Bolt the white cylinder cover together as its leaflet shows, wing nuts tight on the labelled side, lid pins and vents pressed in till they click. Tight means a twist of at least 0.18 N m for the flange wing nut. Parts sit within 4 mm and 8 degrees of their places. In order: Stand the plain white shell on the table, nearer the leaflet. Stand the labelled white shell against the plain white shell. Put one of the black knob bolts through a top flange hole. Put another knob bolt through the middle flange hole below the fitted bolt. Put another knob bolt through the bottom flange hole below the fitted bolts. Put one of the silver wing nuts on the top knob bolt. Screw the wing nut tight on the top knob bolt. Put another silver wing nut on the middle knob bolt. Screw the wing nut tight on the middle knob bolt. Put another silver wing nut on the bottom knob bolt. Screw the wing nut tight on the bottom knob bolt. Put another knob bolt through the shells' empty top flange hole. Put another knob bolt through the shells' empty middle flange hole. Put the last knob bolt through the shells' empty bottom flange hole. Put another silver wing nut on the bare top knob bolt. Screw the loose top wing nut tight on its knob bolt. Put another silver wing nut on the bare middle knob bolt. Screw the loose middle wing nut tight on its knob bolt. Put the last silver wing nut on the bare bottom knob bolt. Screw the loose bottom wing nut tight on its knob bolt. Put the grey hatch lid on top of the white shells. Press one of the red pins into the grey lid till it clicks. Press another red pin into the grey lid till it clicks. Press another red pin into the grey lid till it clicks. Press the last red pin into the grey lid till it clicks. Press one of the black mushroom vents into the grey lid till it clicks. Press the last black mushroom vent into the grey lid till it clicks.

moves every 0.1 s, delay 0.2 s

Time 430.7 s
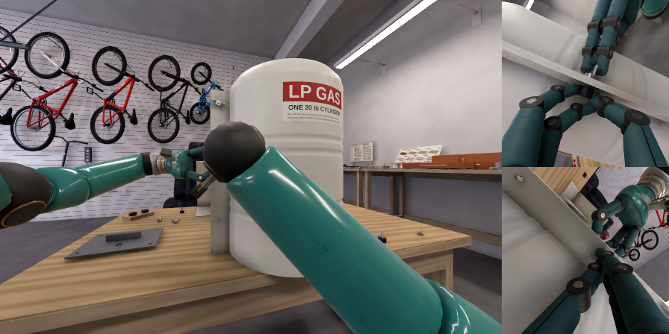C500 R483502354478508597436423492000t500522643i512522657m488524658e547545269 L476502368598501480492593464000t500513645i512484646m488509640e413512306 E508500

R496501500492500531500
hold
hold
R501500501500501500500
R503500499503501491500
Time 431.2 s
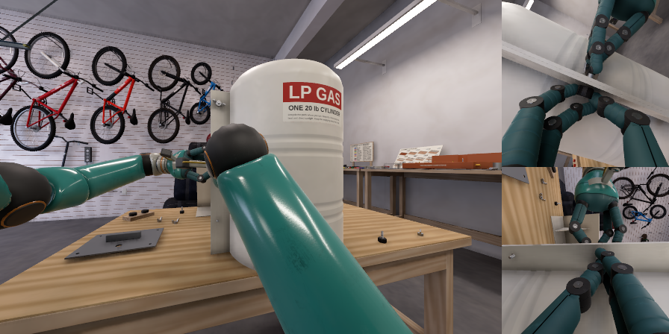C500 R480504353473509596498400509000t500522643i512522657m488524657e534548256 L476502368598501480492593464000t500513645i512484646m488509640e413512306 E508500

R508499496508500471500
R510497494511500457500
R509496493513500452500e535493529
R508495494513499452500e535489530
R507495497513500452500e531484531
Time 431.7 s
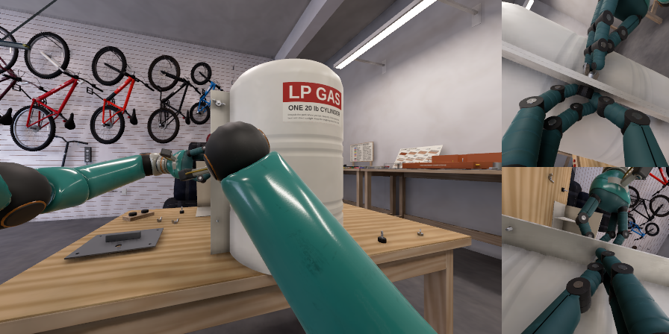C500 R483503352477509597462407499000t500522643i512523657m488524657e541548261 L476502368598501480492593464000t500513645i512484646m488509640e413512306 E508500

R504493500513500453500e527480530
R502492501512500453500e524476530
R501492500512500453500e522473529
R500492500513500452500
R498492500513500452500
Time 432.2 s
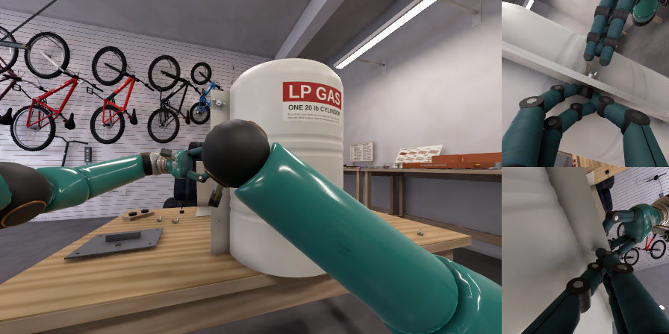C500 R486500350482502598405476483000t500522643i512523657m488524657e558538278 L476502368598501480492593464000t500513645i512484646m488509640e413512306 E508500

R497493500512500453500
R496493500512500453500e514464524
R495494499512500453500e512462523
R494495499512500453500e509462520
R493497500512500453500e506462517
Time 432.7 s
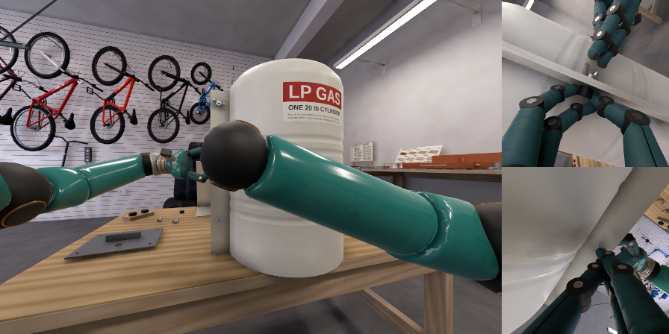C500 R484495350480494598424565489000t500522643i512523657m488524657e568521292 L476502368598501480492593464000t500513645i512484646m488509640e413512306 E508500

R492498500513500452500e504460515
R492499500513500452500e502459514
R493501499512500453500e500460512
R494502499512500452500e498459510
R494502501510500462500
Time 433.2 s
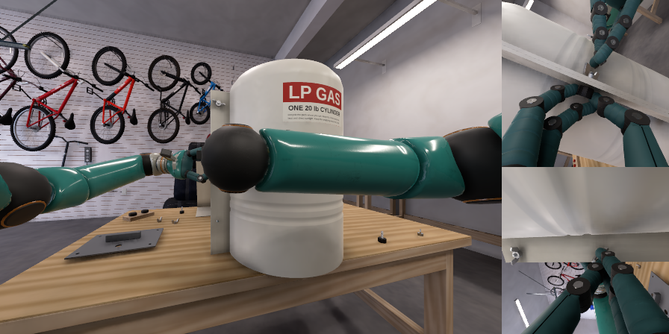C500 R480494349472490596505599512000t500522643i512523657m488524657e571500301 L476502368598501480492593464000t500513645i512484646m488509640e413512306 E508500

R496501506505500481500
R498500509498500504500
R501498508492500528500
R504498506488500543500
R507498503487500548500
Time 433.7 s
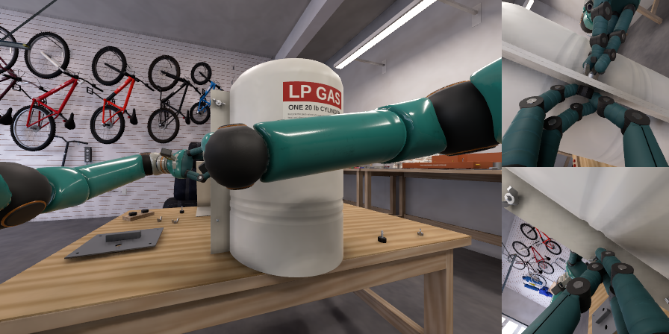C500 R477495351468492595550583524000t500522643i512523657m488524657e569488304 L476502368598501480492593464000t500513645i512484646m488509640e413512306 E508500

R507499501488500548500e499538488
R507502500488499547500e497537486
R506503500488499548500e495538484
R506504500487500548500e491539482
R505505499487500548500e488538480
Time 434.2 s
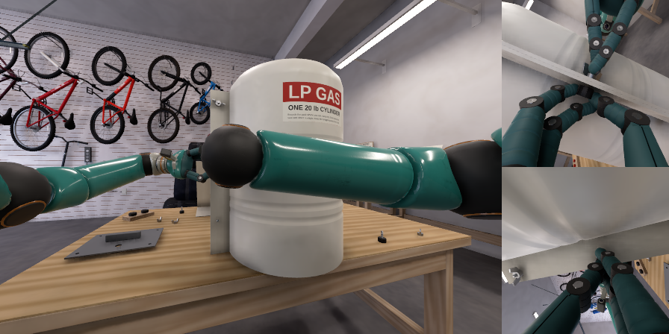C500 R481494353476492597468595500000t500522643i512522657m488525658e569508298 L476502368598501480492593464000t500513645i512484646m488509640e413512306 E508500

R504506498488500548500e487536479
R503507498488500549500e484534477
R501507498487499548500
R500507498487499548500
R499507498488500548500
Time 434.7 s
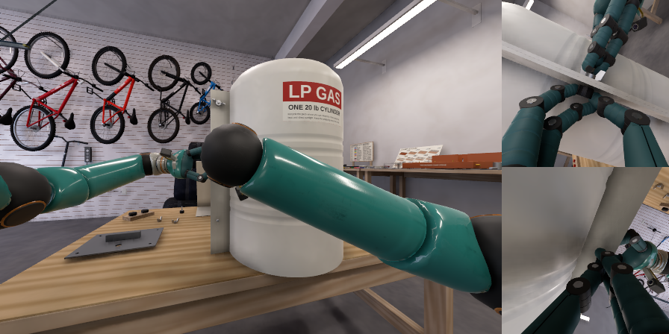C500 R484497354482497598406530484000t500522643i512522657m488525658e563528288 L476502368598501480492593464000t500513645i512484646m488509640e413512306 E508500

R497507498488500548500
R496506498487500548500e475520472
R495505499487500549500e473517472
R494504499488500548500e471515471
R494503499488500548500e469512470
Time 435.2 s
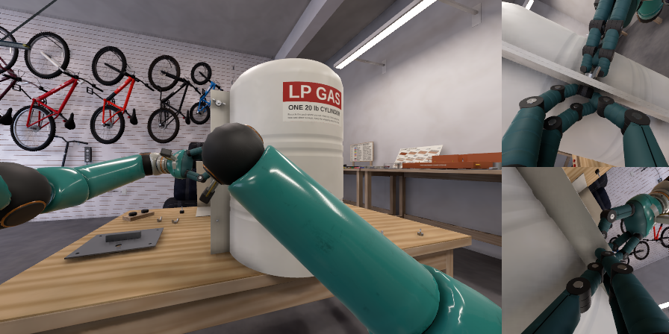C500 R484502354481506598420441488000t500522643i512522657m488525658e551543272 L476502368598501480492593464000t500513645i512484646m488509640e413512306 E508500

R493502499487500548500e468508470
R495501500490501538500e474504476
R498501501495501520500
hold
hold
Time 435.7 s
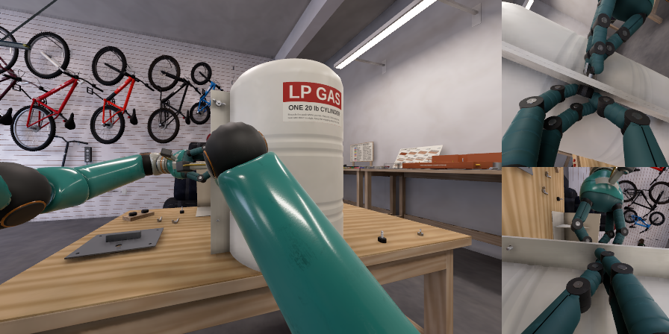C500 R480504353473509596494401508000t500522643i512522657m488524657e535548257 L476502368598501480492593464000t500513645i512484646m488509640e413512306 E508500

hold
R506499498506500479500
R510498495511500458500
R510496493513500452500 Lt500480490i500531484m500506496
R509496493513500452500 Lt500477488i500533482m500508495
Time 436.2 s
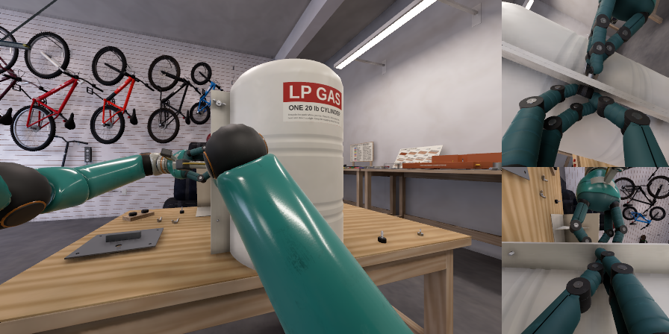C500 R481504353474509596487401505000t500522643i512522657m488524657e536548258 L476502368598501480492593464000t500513645i512484646m488509640e413512306 E508500

R507495496513500452500e533486530
R505494499513500453500e530481532
R503492500513500452500e527478531
R501492500512500452500e523475529
R500492500513500452500e522472529
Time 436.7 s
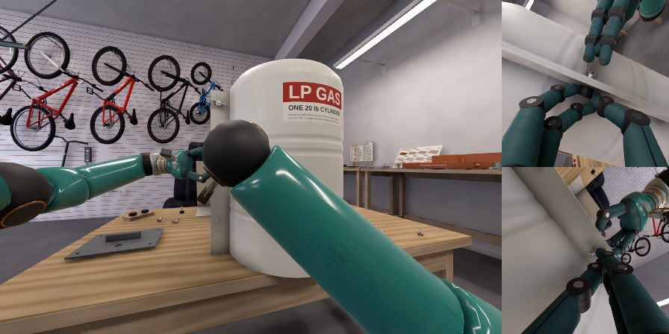C500 R485501350481504598414452485000t500522643i512523657m488524657e554542273 L476502368598501480492593464000t500513645i512484646m488509640e413512306 E508500

R499492500513500453500e520471527
R498492500512500452500e517468526
R496493500512500453500e514466524
R495494500513500453500e512464522
R494495500513500452500e510463520
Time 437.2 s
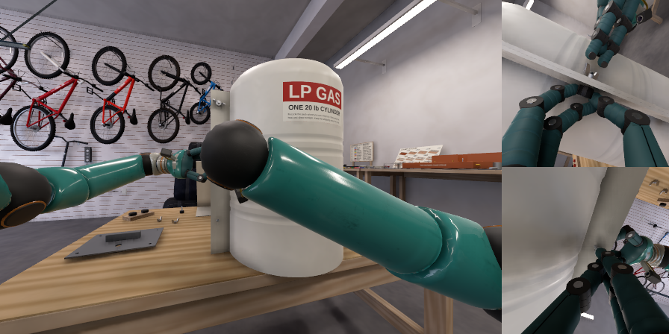C500 R485496350481496598411543485000t500522643i512523657m488524657e565527288 L476502368598501480492593464000t500513645i512484646m488509640e413512306 E508500

R493496499512500453500e507462518
R493497499512500453500e505461516
R492499499512501452500e502460515
R492501500513500452500e500459513
R493502500512500453500
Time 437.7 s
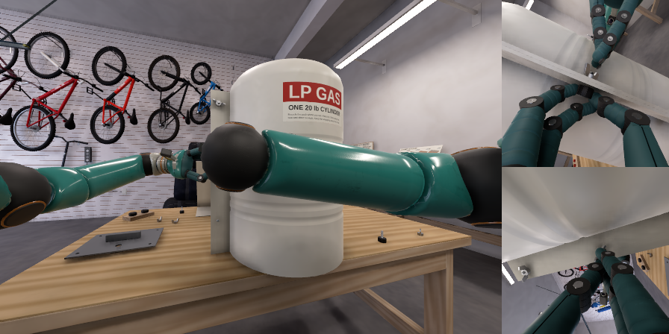C500 R481494349475490596480598505000t500522643i512523657m488524657e571506299 L476502368598501480492593464000t500513645i512484646m488509640e413512306 E508500

R494502500511500456500
R495501503507500472500
R497500508501500494500
R500499509494500519500
R503498507489500539500
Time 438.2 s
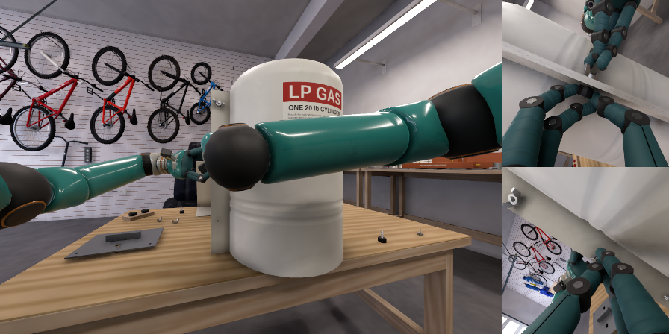C500 R477495350468492594554580525000t500522643i512523657m488524657e570487304 L476502368598501480492593464000t500513645i512484646m488509640e413512306 E508500

R506498504488500547500e501538491
R507499502488500548500e500538489
R507501501488499548500e498539487
R506503500487499548500e495540485
R506504500487500549500e492539482
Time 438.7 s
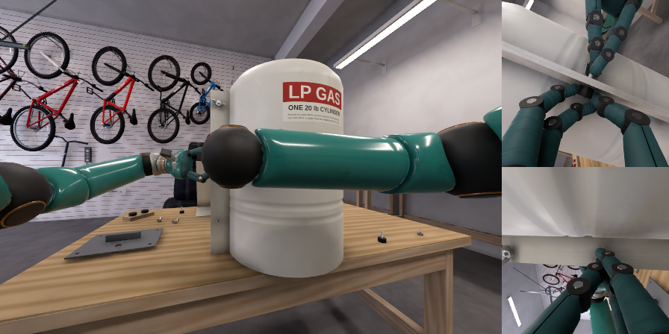C500 R480494353474491596493599508000t500522643i512522657m488524657e570503301 L476502368598501480492593464000t500513645i512484646m488509640e413512306 E508500

R505505499488500548500e489538480
R504506499488499548500e487537479
R503507498487499549500e485535478
R501507498487499549500
R500507498487500548500
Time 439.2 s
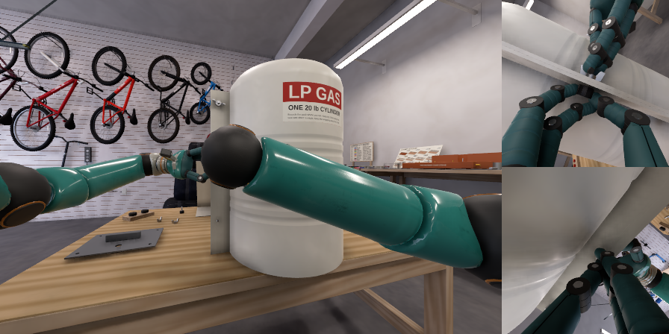C500 R484496354481495598417555487000t500522643i512521657m488524658e566523291 L476502368598501480492593464000t500513645i512484646m488509640e413512306 E508500

R499507498487500548500
R497507498488499549500
R496506498488499549500e476522472
R495505498488500548500e474517472
R494504498487500549500e470515470
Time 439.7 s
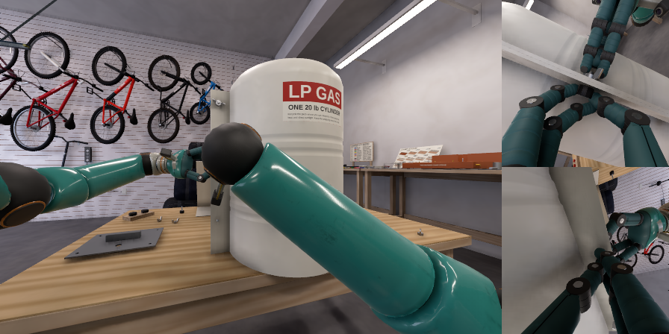C500 R485501354482504598408464484000t500522643i512521657m488524658e554540276 L476502368598501480492593464000t500513645i512484646m488509640e413512306 E508500

R493503499487500549500e469513470
R493502499488500548500
R494501499489500544500
R496500500493500528500
R500500501497501510500
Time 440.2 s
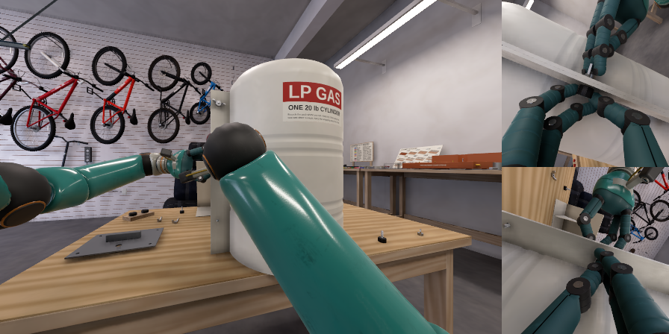C500 R481503354475509596473404502000t500522643i512521657m488524658e538547260 L476502368598501480492593464000t500513645i512484646m488509640e413512306 E508500

R501500501 Li500532483
hold
R502500500502500496500
R506499498506500479500
R509497495511500461500 Li500534481
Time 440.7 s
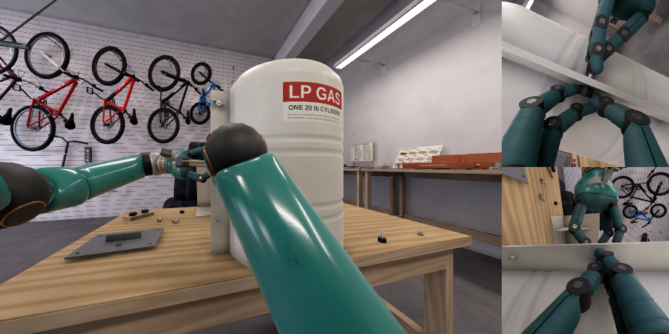C500 R480504353473509596499400509000t500522643i512521657m488524657e533548255 L476502368598501480492593464000t500513645i512484646m488509640e413512306 E508500

R510496493513500453500e536495527
R510497493513500451500e536491529 Li500533482
R508495496513500451500e532487530
R505494499513500452500e529482531
R503493500512500453500
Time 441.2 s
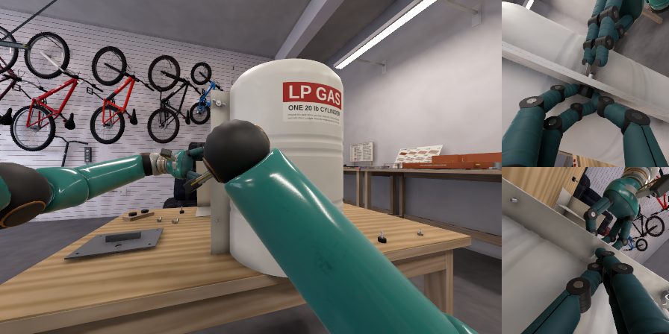C500 R484502351479507597437423491000t500522643i512523657m488524657e547546266 L476502368598501480492593464000t500513645i512484646m488509640e413512306 E508500

R502492500512500453500
R500492500513500452500
R498492500513500452500e520469528
R497493500513500452500e518466527
R496493500512500453500e515466524
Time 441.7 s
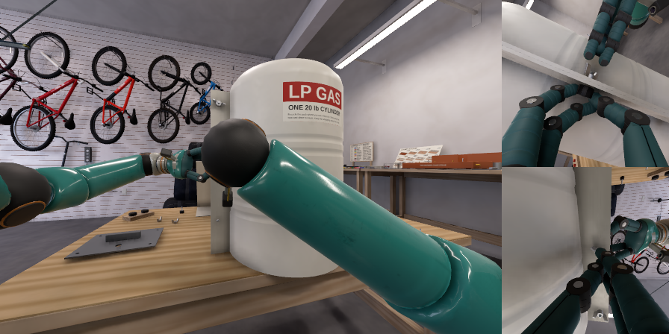C500 R486498350482499598402507482000t500522643i512523657m488524657e561534282 L476502368598501480492593464000t500513645i512484646m488509640e413512306 E508500

R495494500512500453500e512465522
R494495500513500453500t500513491e510463521
R493496500513500452500e508461519
R493497499512500452500e505460517
R493499499512500452500e503461514
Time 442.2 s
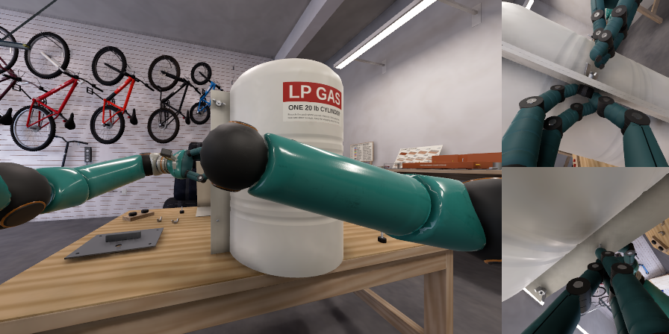C500 R483495350478491597447585495000t500522643i512523657m488524657e569515295 L476502368598501480492593464000t500513645i512484646m488509640e413512306 E508500

R492500500513500452500e501459513
R493501500513500452500
R494503500511500455500
R495502504507500472500
R497500508501500494500
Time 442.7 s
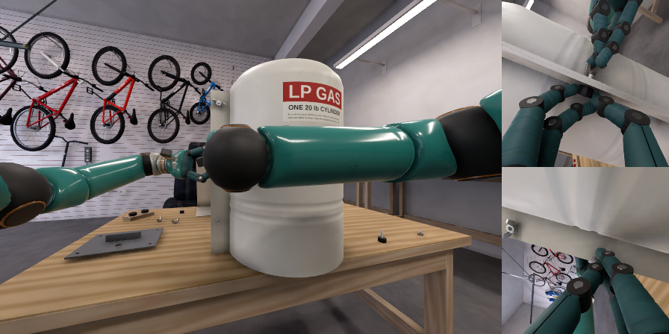C500 R479494349469491595535592520000t500522643i512523657m488524657e570493303 L476502368598501480492593464000t500513645i512484646m488509640e413512306 E508500

R500499508494500520500
R503498507489500539500
R506498504487500547500
R507499502487500548500e499538489
R506501500488500548500e497537487
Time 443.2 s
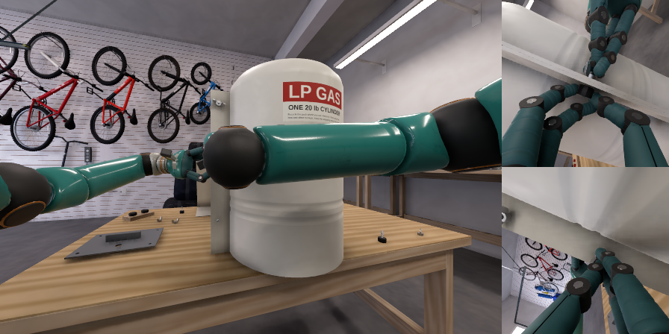C500 R478494353470492595530594518000t500522643i512523657m488524657e570494303 L476502368598501480492593464000t500513645i512484646m488509640e413512306 E508500

R506503500488500549500e494539485
R505504499488499548500
R505505499487499549500
R503506499487499549500
R502506498487500549500
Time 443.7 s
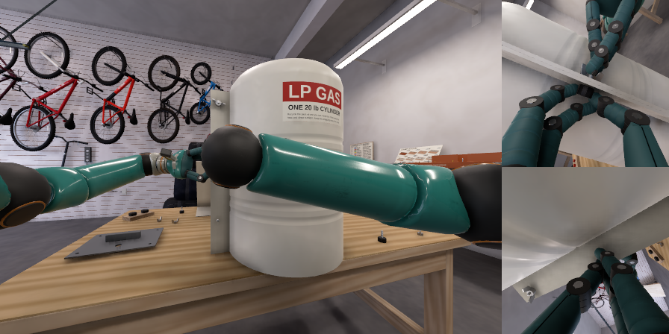C500 R482495354479492597443582494000t500522643i512521657m488524658e568515295 L476502368598501480492593464000t500513645i512484646m488509640e413512306 E508500

R501507498487499549500e482531476
R500507498488499549500e482528475
R499507498487500549500e478527473
R497506498487500548500e475525472
R496505498488499549500e474523471
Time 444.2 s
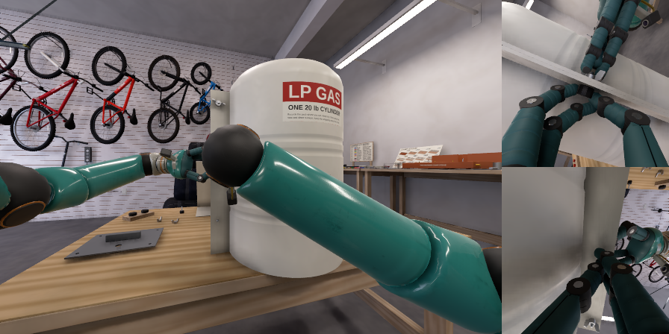C500 R485499355482500598402501482000t500522643i512521657m488525658e560534282 L476502368598501480492593464000t500513645i512484646m488509640e413512306 E508500

R495505498488499549500e472520471
R494503498488500549500i500494500e470516471
R494502498487500548500m500490499
R494501499487500548500m500488499
R494500499488501546500i500493499m500486498e473504475 Lt500480491i500530485m500506496
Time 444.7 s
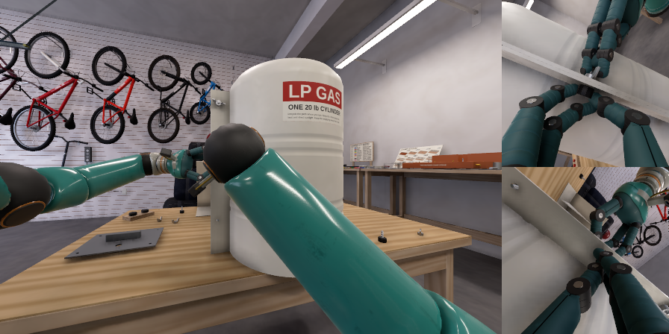C500 R483503354478508597441420493000t500522643i512519657m488526658e545546267 L476502368598501480492593464000t500513645i512484646m488509640e413512306 E508500

R496499500493501529500i500492499m500483498e487501488 Lt500477489i500532483m500508495
R500499501498500510500i500491498m500480497
R501500501500500502500i500491498m500478497
Ri500491498m500475496 Lt500477488
Ri500488497m500474495
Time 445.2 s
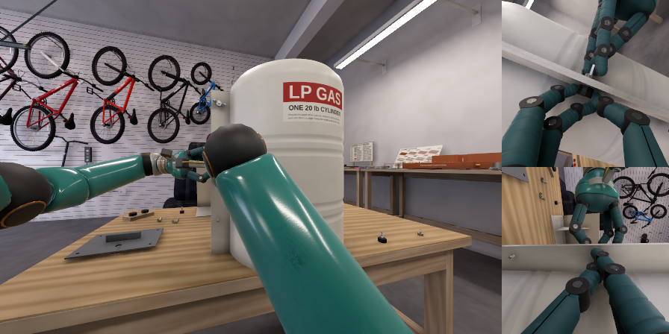C500 R480504354473509596498400509000t500521644i512516657m488528658e534548257 L476502368598501480492593464000t500513645i512484646m488509640e413512306 E508500

R502500500501500497500m500472494
R506500498505500479500i500488497m500470494
R509500495510500460500m500470493
R510499492513500452500i500493499 Lt500482492i500529486m500504497
R510498492513500451500i500496500m500488498 Lt500483492
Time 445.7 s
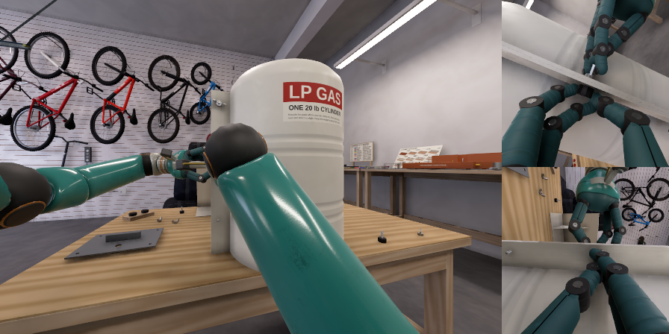C500 R481503353474509596485401505000t500521644i512514656m488524658e537548259 L476502368598501480492593464000t500513645i512484646m488509640e413512306 E508500

R508495496513500451500i500496500m500494499e533485531 Lt500480491i500531485m500506496
R504494500512500454500i500494499m500494499e528481531 Lt500477488i500534481m500508494
R501496505507500472500i500493499e515486520 Li500533482
R498500508501500494500e501494507
R496504508494500520500i500494499e487505492
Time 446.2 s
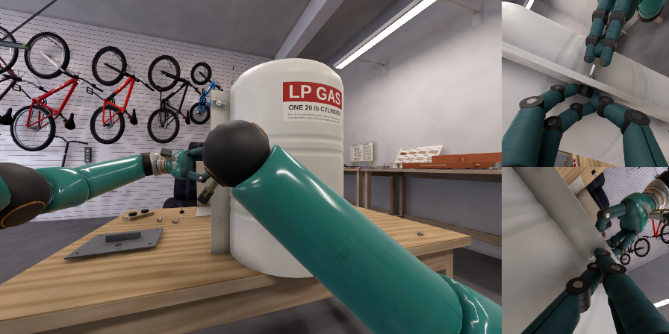C500 R485501350481504598414452485000t500522643i512520658m488523657e554542274 L476502368598501480492593464000t500513645i512484647m488509640e413512306 E508500

R494505507489500540500e476513479 Lt500482492i500529486m500504498
R493506503487500547500i500494499m500491499e471516473 Lt500488496i500525489m500499500
R494506501487500548500e469514470 Lt500490496
R494504500487501548500m500491499e468511469 Lt500491497i500523490m500498501
R494502499488501545500e469506472 Lt500488495i500525489m500501500
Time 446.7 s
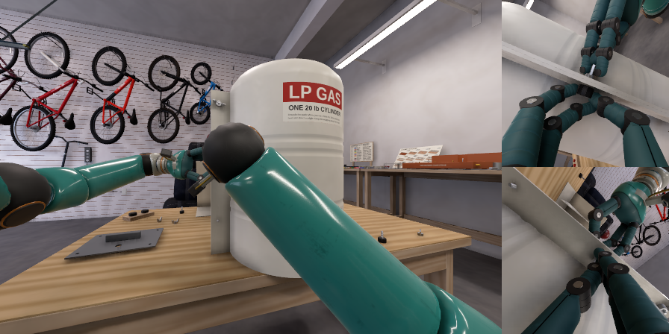C500 R483503354478508597441420493000t500522643i512520657m488523657e546545268 L476502368598501480492593464000t500513645i512484647m488508640e413512306 E508500

R497501500493501528500i500495499m500490499 Lt500484493i500527487m500503498
R500500501498500509500i500495499m500486498 Lt500481491i500529485m500506496
Ri500495499m500483498 Lt500479489i500531484m500507495
Ri500495499m500480497 Lt500476487i500534482m500509494
R503500501501501497500i500494499m500478497
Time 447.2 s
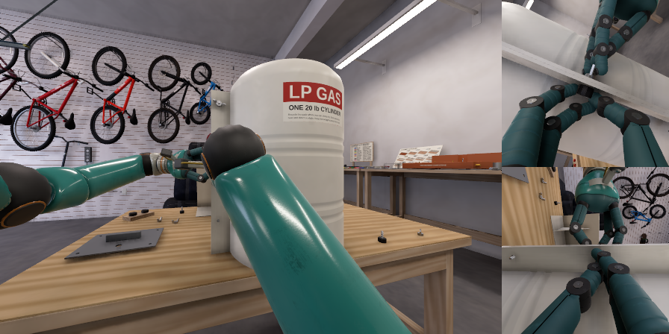C500 R480504353473509596498400509000t500522643i512516656m488528658e534548257 L476502368598501480492593464000t500513645i512483647m488508640e413512306 E508500

R507499498505501480500i500492499m500475496 Lm500508495
R511499495510500460500i500491499m500474496
R512497493513500451500i500495499m500473495
R510496493513500451500i500494499m500486498e536490529
R507494496513500452500m500490498
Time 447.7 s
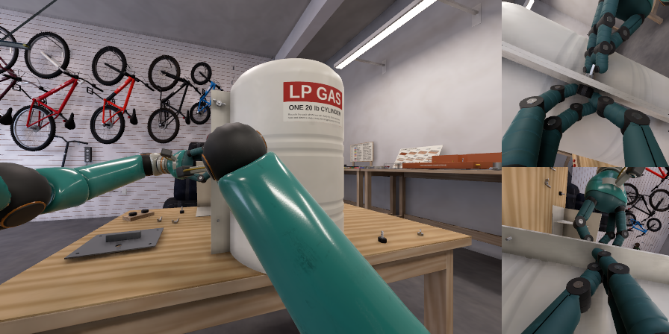C500 R482503352476509597469405501000t500522643i512518657m488523658e541548261 L476502368598501480492593464000t500513645i512483647m488509640e413512306 E508500

R505494500512500455500i500495499m500491499 Lt500479489i500532483m500506496
R501495504508500472500m500491499 Lt500478489i500533483m500507496
R498499508501500494500m500492499 Lt500476488i500534482m500508495
R496503509494500519500m500492499
R494506507489500539500
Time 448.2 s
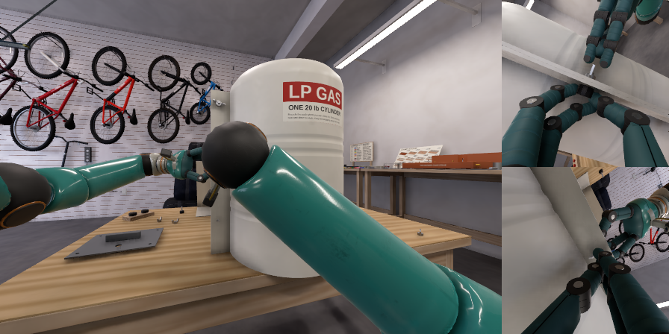C500 R485501351481503598411458484000t500522643i512519657m488524658e555541275 L476502368598501480492593464000t500513645i512483647m488509640e413512306 E508500

R493507503487500547500m500491499e472515474
R494505500487500549500m500490499e472513472
R494503499487500549500e469510470
R493503499488500545500e469507471
R496501500493501528500m500489499e481503482
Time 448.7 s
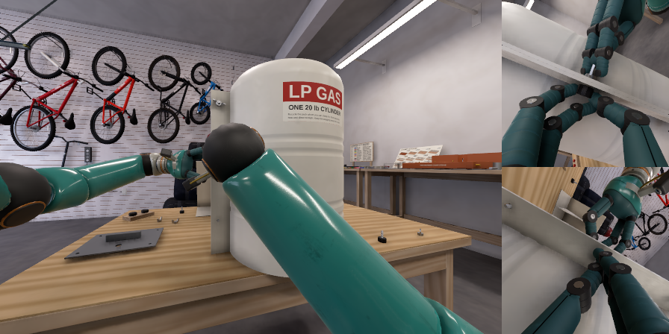C500 R482503354477509597456410497000t500523643i512519657m488525658e543546265 L476502368598501480492593464000t500513645i512483647m488509640e413512306 E508500

R500500501498501510500i500495500e493501494 Lt500479489i500532483m500506496
Ri500494499m500484498 Lt500480490i500531484m500505497
R501500501500500500500i500495499m500480498 Lt500479490i500532483m500506496
R502500501501500496500i500492499m500478497 Lt500476488i500534482m500508495
R506499498505500479500i500489498m500476496
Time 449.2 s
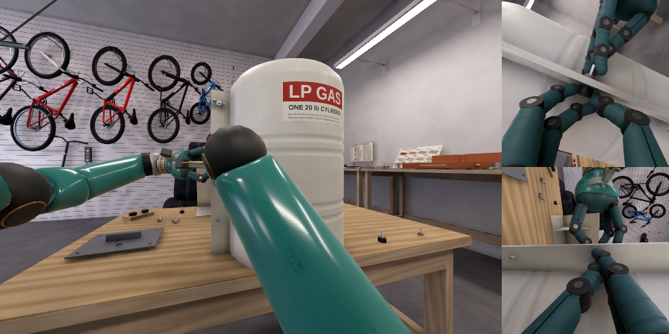C500 R480504353473509596498400509000t500522643i512517657m488529658e534548257 L476502368598501480492593464000t500513645i512483647m488509640e413512306 E508500

R509498495510500461500i500487498m500473495
R510497493513500453500i500492499m500472494 Lt500479489i500533483m500506496
R510496493513500451500i500494499m500485498e536490528 Lt500478489m500507496
R507494496513500452500m500489498e533484531 Lt500476488i500534482m500508495
R505494500512500455500m500490498
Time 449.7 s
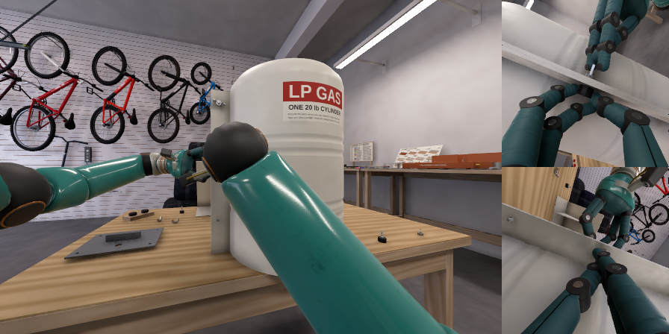C500 R483503352478508597451413496000t500522643i512519657m488521657e544547264 L476502368598501480492593464000t500513645i512483647m488509640e413512306 E508500

R502496504507500472500i500494499m500490499
R498499507501500494500m500487498
R495503508494500519500i500494499m500487498
R494505507489500539500m500489498
R493506504487500548500m500491499
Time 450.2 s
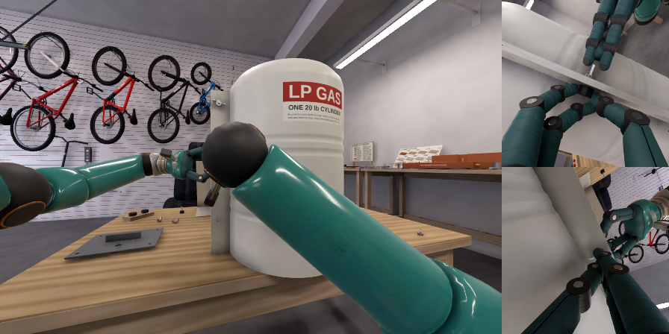C500 R485501352481504598411457485000t500522643i512519657m488524658e555541275 L476502368598501480492593464000t500513645i512483647m488509640e413512306 E508500

R494506501487500549500m500492499e471513471
R494504499487500548500e471510472
R493502499488500545500e470507473
R496501500493501528500e481503483
Ri500496499m500485498e494500494
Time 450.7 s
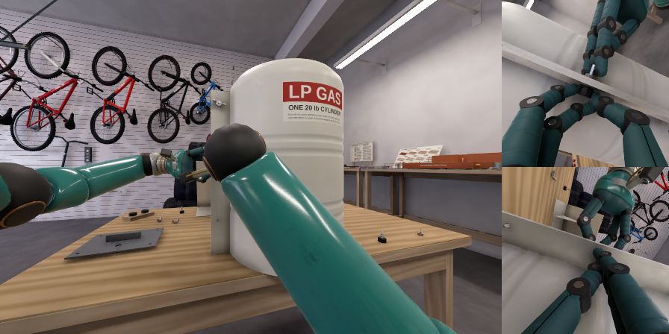C500 R481504354475509596474403502000t500523643i512518657m488526658e539547261 L476502368598501480492593464000t500513645i512483647m488509640e413512306 E508500

Ri500495499m500482498
R502500501500500500500m500479497
R502500501500500497500i500493499m500478497
R506499498505500479500i500492499m500475496
R510498495511500461500m500474495
